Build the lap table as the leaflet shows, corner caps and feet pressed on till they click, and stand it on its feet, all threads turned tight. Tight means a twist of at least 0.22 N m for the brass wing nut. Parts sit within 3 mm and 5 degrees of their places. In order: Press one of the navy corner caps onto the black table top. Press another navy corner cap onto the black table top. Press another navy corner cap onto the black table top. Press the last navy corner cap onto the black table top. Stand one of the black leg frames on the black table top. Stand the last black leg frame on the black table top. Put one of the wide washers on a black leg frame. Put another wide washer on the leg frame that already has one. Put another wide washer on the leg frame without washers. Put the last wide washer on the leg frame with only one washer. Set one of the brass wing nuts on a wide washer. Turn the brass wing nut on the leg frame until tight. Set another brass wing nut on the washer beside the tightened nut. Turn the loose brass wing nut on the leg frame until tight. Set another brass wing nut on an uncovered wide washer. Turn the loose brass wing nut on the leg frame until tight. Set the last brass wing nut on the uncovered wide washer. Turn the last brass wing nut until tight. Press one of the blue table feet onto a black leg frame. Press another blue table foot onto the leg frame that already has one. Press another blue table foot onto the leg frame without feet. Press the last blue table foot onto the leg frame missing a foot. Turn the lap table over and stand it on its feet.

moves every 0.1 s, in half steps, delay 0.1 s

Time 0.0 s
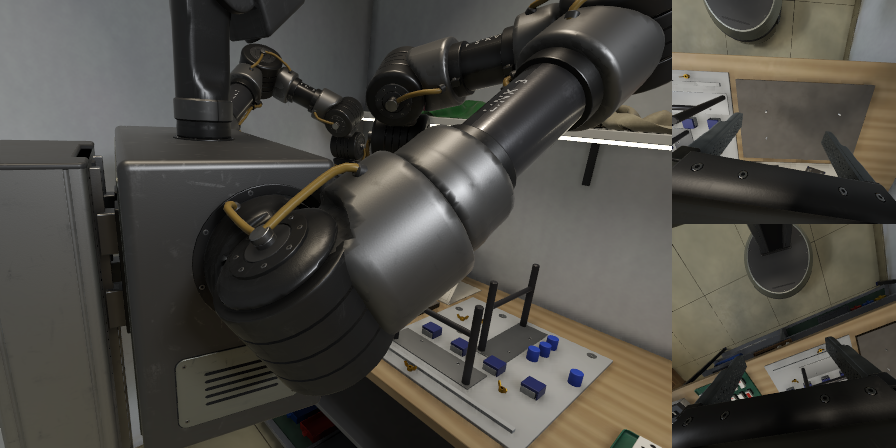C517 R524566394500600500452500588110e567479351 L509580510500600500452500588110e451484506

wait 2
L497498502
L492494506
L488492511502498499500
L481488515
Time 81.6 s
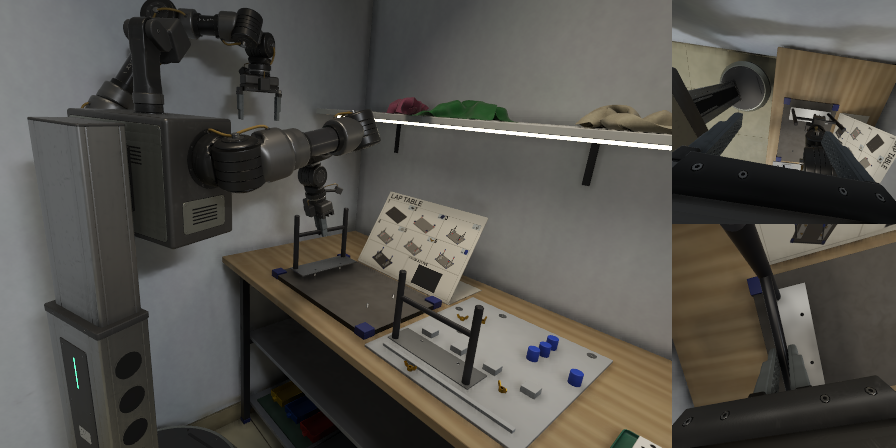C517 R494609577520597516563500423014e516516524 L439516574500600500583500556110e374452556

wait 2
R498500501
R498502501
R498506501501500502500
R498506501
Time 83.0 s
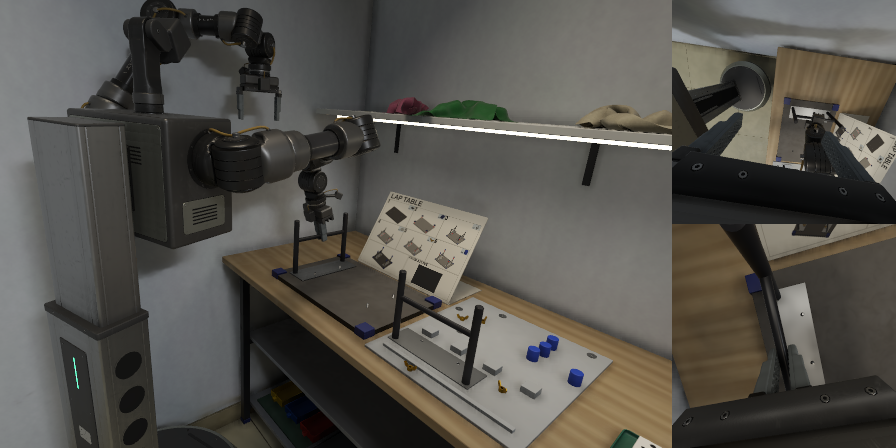C517 R494614577519597517563501423014e516520525 L439516574500600500583500556110e374452556

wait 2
R500502500500500500527
R500498500
R496482498
R494466495
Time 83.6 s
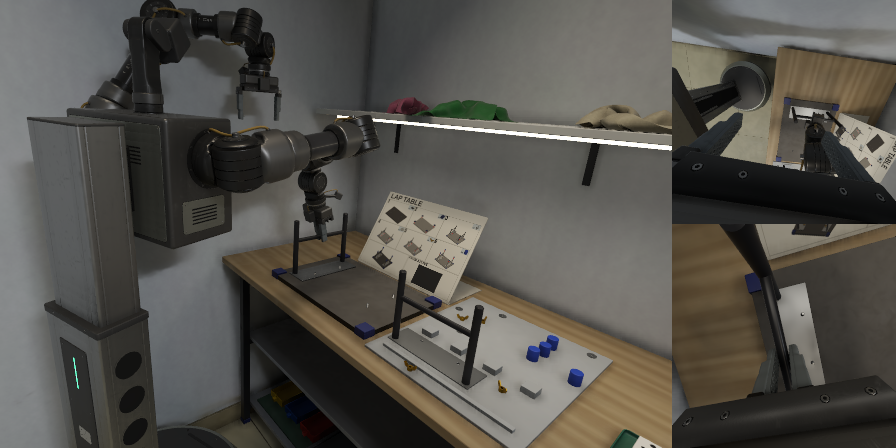C517 R494614577519597517563501423023e516520525 L438515574500600500583500556110e374452556

R492454488
R495452482498504501500e498452490
R518460463501514504500e518444466
R543472439503524508500
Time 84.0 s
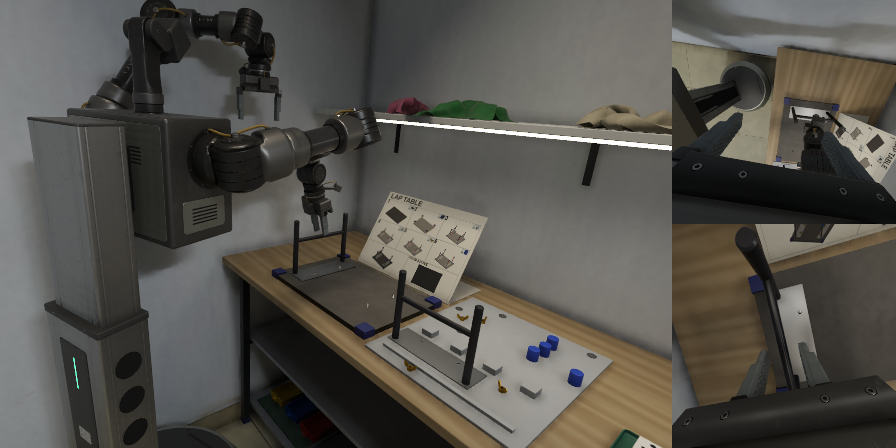C517 R493606575519597517563501422041e516513523 L439515574500600500583500556110e374452556

R567486417505530511500
R582492404508534512500
R588496395508536512500
R585494395508536512500e572506362
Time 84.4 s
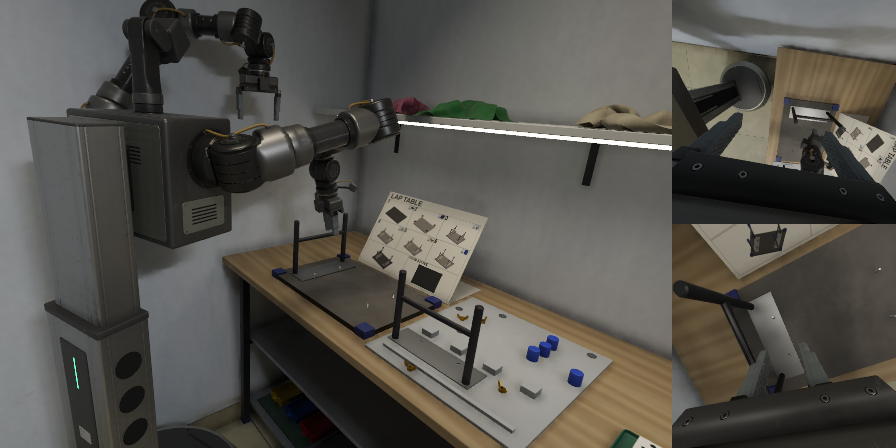C517 R505601559516597517545508411041e529509505 L438516574500600500583500556110e374452556

R581492395508536512500e561508356
R579492396507536510500e550516351
R581492395508538509500e536524348
R584494393510538508500e525532339
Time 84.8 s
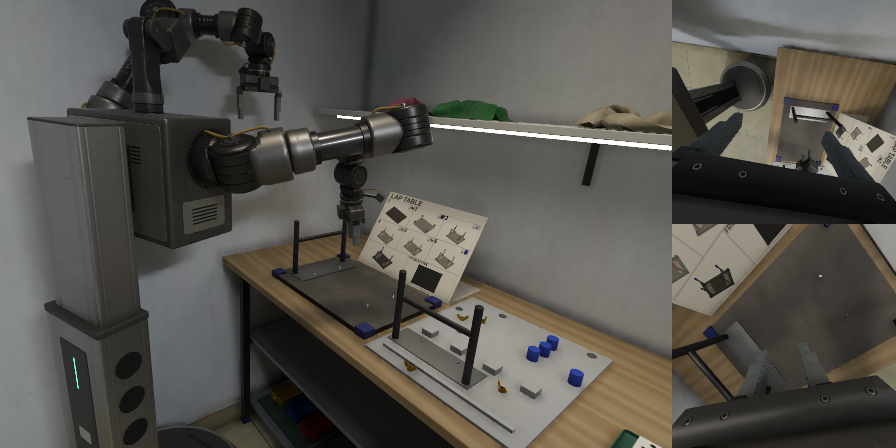C517 R522600537513597520520517403041e542512475 L438515574500600500583500556110e374452556

R584494396512538506500e510540342
R582494394512538506500e495548343
R581492393511540505500e483552349
R580492394508540504500
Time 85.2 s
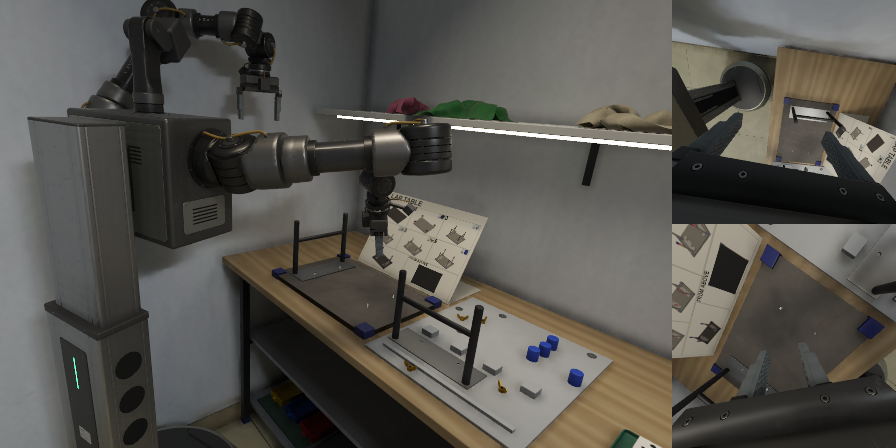C517 R539599515514596524491526404041e544520441 L439516574500600500583500556110e374452556

R577494390505540504500
R571494392505538504500
R552496410504532502500
R536498429501526502500e471522444 Le500500500
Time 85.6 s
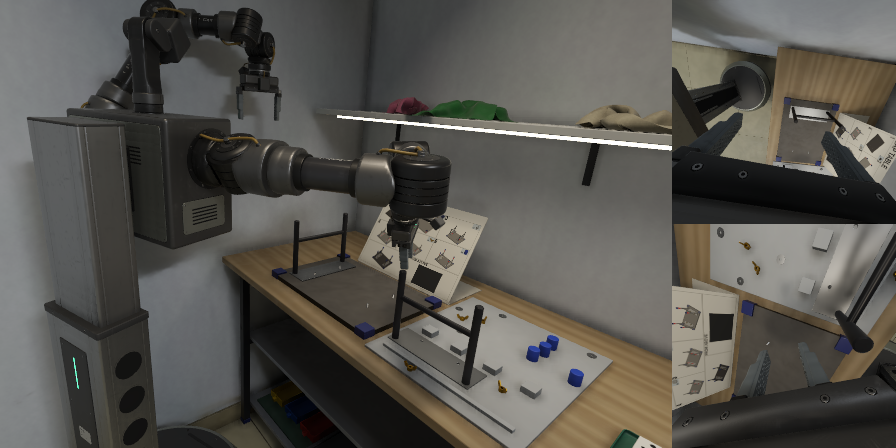C517 R554597492517595526464530412041e537533415 L439515574500600500583500556110e374452556

R527500440500522500500e476506455
R525500439500522500500e474502455
R525504420503528501500e459504438
R527512391506536501500e440494417
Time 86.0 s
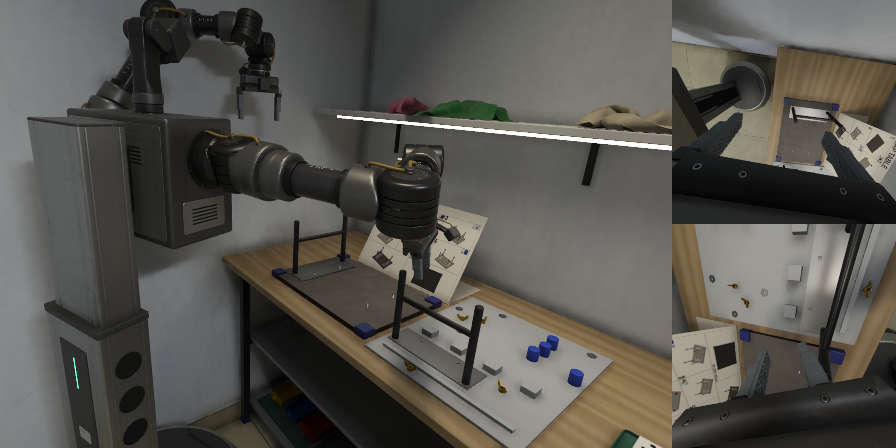C517 R561597477521595524449531420041e531536404 L439516574500600500583500556110e374452556

R522522388507538503500e433482417 Le501502497
R514528405506534501500e442476433
R507530447504522499500e463484465
R504530481502512499500
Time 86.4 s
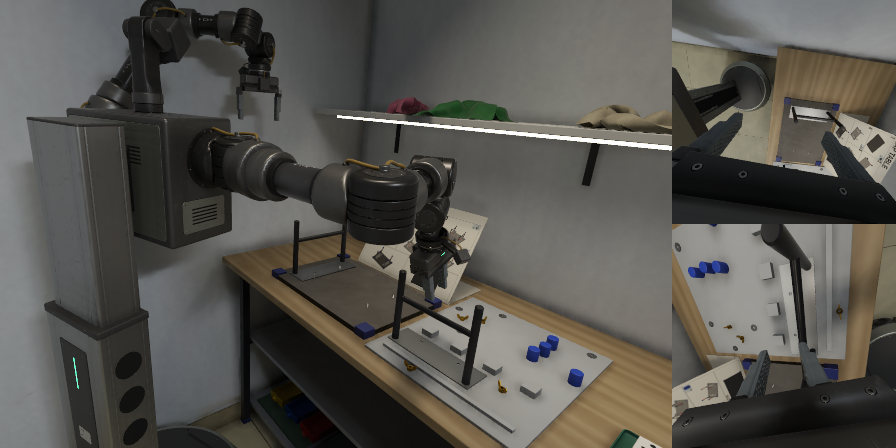C517 R565602456525594522430533436041e518534389 L439515573500600500583500556110e374452556

R502524499
R501516502
hold
hold
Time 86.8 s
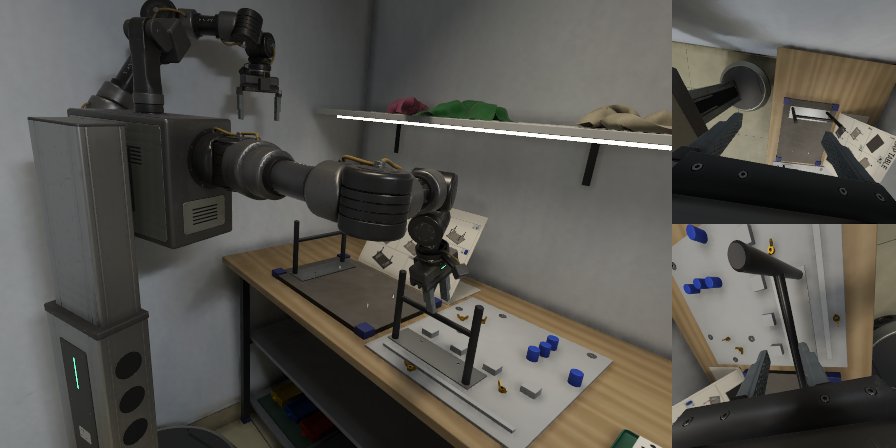C517 R565607453526594521427534441041e516533387 L439516574500600500583500556110e374452556

hold
hold
hold
R497516502
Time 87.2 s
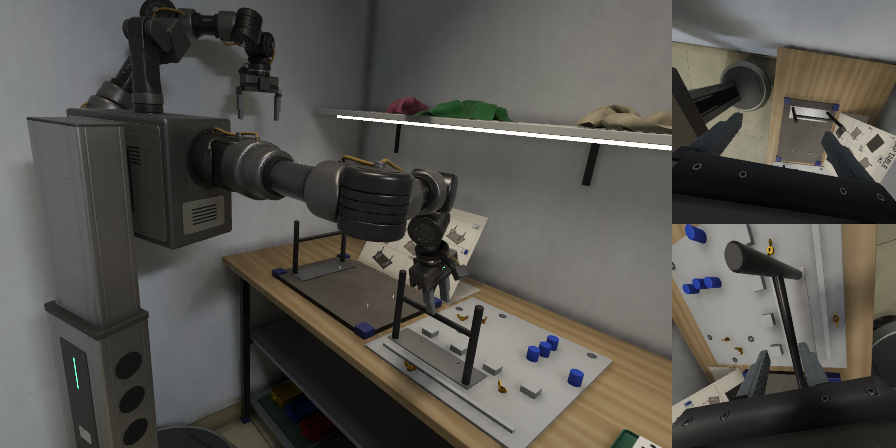C517 R565607453526594521427534440041e516533387 L439515574500600500583500556110e374452556

R496530501
R494536499
R497534499500500500488
R498526501
